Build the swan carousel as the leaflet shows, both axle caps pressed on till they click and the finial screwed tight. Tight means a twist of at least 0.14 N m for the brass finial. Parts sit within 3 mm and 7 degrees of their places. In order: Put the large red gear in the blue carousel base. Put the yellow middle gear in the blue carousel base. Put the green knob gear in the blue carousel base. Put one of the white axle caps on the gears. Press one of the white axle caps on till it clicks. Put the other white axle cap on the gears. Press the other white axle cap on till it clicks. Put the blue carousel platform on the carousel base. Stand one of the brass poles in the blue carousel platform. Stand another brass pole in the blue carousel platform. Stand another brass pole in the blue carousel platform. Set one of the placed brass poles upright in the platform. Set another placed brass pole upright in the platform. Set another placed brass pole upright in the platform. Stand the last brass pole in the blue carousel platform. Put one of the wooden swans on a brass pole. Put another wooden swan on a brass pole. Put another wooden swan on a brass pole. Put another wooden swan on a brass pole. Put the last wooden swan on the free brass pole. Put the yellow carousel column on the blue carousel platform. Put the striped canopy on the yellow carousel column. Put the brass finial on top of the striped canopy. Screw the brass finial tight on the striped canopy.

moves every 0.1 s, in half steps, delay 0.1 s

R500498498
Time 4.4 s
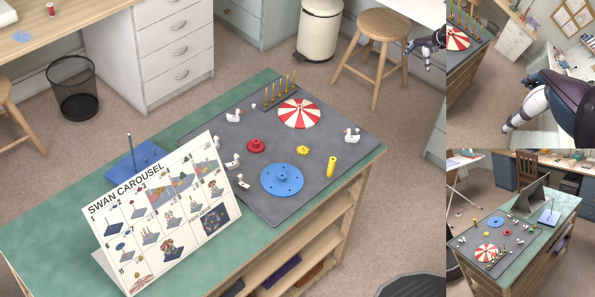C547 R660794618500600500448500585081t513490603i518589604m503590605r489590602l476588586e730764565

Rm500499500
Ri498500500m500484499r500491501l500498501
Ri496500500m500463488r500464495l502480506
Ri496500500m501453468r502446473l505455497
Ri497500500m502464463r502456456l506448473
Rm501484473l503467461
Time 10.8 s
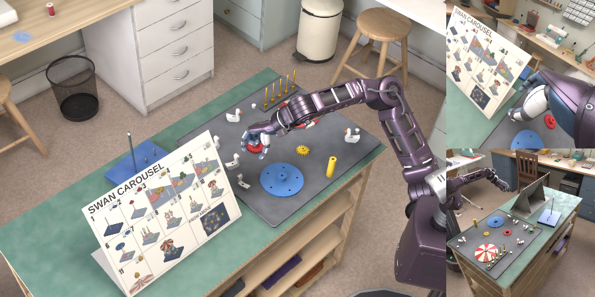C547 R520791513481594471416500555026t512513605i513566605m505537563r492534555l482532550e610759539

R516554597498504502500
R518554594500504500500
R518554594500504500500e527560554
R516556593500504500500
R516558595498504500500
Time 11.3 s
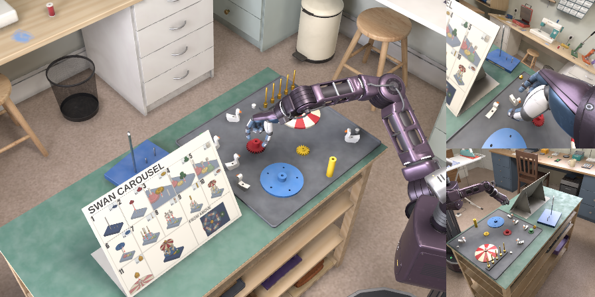C547 R524804538479593471418500557026t512513605i513566605m505537563r492534555l482532550e618772555

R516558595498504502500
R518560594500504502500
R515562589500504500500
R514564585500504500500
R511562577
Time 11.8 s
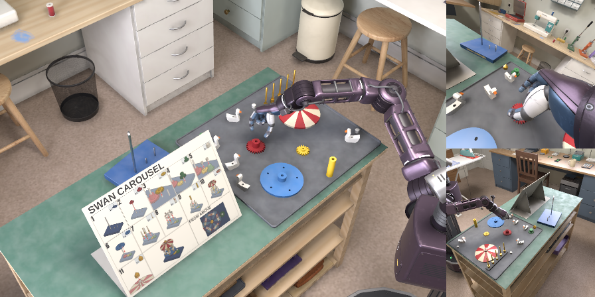C547 R528820561478593470420500560026t512513605i513566605m505537563r492534555l482532550e624785564

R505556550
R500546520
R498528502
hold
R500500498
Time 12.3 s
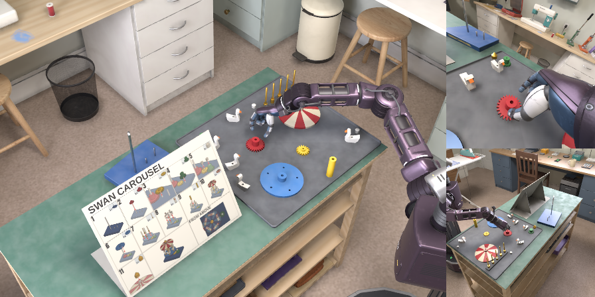C547 R529832573478593470420500561026t512513605i513566605m505537563r492534555l482532550e625792566

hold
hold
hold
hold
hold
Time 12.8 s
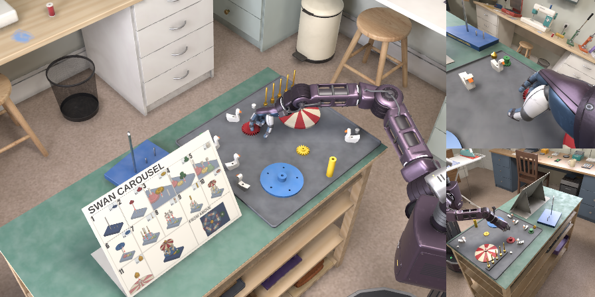C547 R528833573477593470421500561026t512513605i513566605m505537563r492534555l482532550e625792566

R502496498
R502488498e502496502
R502476498e502482502
R502464498e500468502
R499452496e500456500
R502444498e500452500
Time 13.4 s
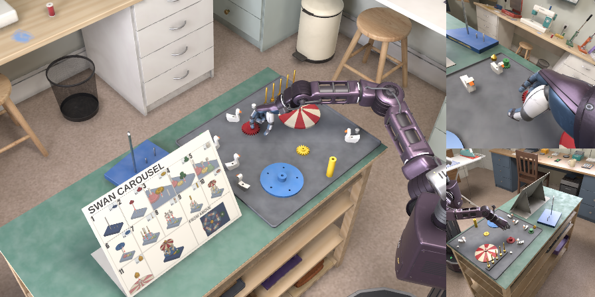C547 R528828573477593470420500561026t512513605i513566605m505537563r492534555l482532550e625789566

R502442498e502450500
R502444498e502450500
R500450498e500452500
R500452498e500454500
R500452498e500456500
